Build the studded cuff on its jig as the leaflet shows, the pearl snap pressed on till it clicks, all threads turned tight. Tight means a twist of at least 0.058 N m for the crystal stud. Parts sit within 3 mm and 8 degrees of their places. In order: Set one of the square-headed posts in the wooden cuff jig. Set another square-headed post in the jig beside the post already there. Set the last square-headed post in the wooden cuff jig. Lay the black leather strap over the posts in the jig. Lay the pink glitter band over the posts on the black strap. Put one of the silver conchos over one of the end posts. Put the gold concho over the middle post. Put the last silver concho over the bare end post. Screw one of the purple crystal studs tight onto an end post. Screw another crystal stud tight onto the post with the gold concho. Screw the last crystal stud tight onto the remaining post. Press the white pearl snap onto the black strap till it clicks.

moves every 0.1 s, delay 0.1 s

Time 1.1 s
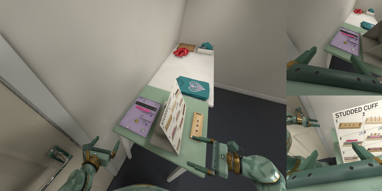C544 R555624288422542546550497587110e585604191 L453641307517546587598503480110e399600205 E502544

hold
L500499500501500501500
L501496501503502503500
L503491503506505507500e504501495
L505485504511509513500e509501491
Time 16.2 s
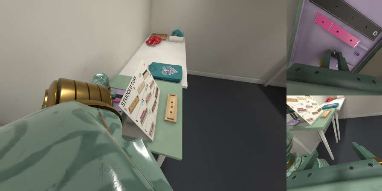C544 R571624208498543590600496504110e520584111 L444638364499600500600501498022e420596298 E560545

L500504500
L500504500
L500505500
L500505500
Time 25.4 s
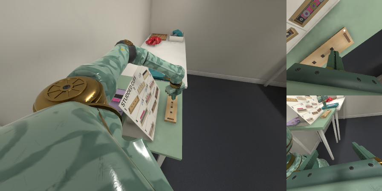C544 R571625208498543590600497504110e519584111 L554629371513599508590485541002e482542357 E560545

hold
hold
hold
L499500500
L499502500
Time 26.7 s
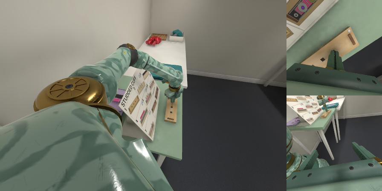C544 R571625208498543590600497504110e520584111 L554635370513599507589485542002e484545357 E560545

L498501499
L498501499
L498501499500497500500
L498501499499492499500
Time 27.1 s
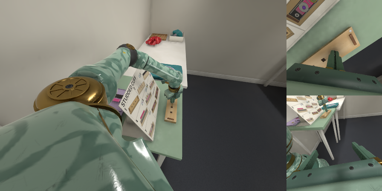C544 R571625208498543590600497504110e520584111 L553635370513599507589485542002e483545357 E560545

hold
L498501499500503501500
L499501499501510502500
L499501498502511502500
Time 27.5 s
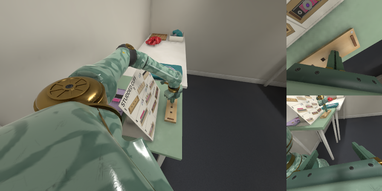C544 R571625208498543590600497504110e520584111 L553636370514599508587484546002e483545357 E560545

L499501499500508502500
L499502499497503504500
L499502499496498506500
L499501499496496507500
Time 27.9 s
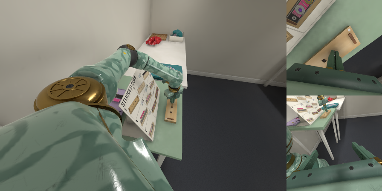C544 R571625208498543590600496504110e520584111 L553636370511599506592487537002e484546357 E560545

L499501499496497506500
L499501499497497506500
L499501500498497505500
L500501500
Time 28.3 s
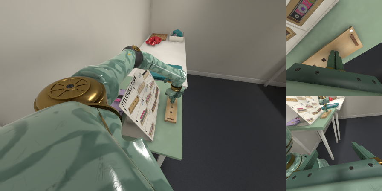C544 R571625208498543590600497504110e520584111 L553636370502600501591498542002e490547355 E560545

hold
hold
hold
hold
L500500500500500500514
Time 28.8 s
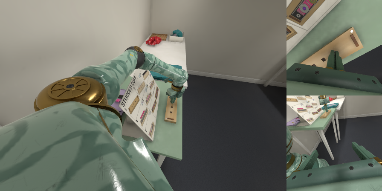C544 R571625208498543590600497504110e520584111 L553636370500600500590500543002e491547355 E560545

hold
hold
hold
L500495500
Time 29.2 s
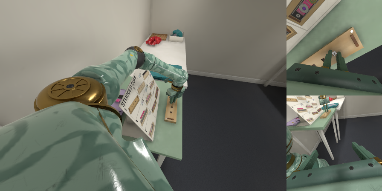C544 R571625208498543590600496504110e520584111 L553636370499600500590500543016e491547355 E560545

L500488500
L499481501
L498477502501502499500
L500481508504505499506
